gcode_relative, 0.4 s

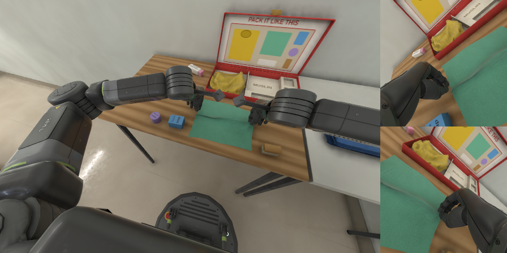R 477 -131 50, 0 1 -100, 99 -11 0, 0, tips 15 45 122, 23 54 125, 5 53 124, -13 50 122, -28 52 109. L 504 90 50, -1 0 -100, -99 12 1, 0, tips 14 -44 124, 21 -54 126, 4 -53 125, -12 -49 122, -28 -51 109. Base. Camera 148 19 455, 53 16 -83, 24 -97 -4

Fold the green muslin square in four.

T1 G91 G1 X-0.2 Y0.0 Z-6.0
T1 M100 (thumb) -0.1 1.2 -0.4
T1 M100 (little) -0.1 -1.3 0.0
T2 G91 G1 X-0.2 Y-1.9 Z-2.7
T2 M100 (thumb) 0.0 2.6 -0.7
T2 M100 (index) 0.5 -2.8 -0.4
T2 M100 (middle) -0.1 -4.0 -0.3
T2 M100 (ring) 0.0 -4.7 0.0
T2 M100 (little) -0.1 -4.9 0.0
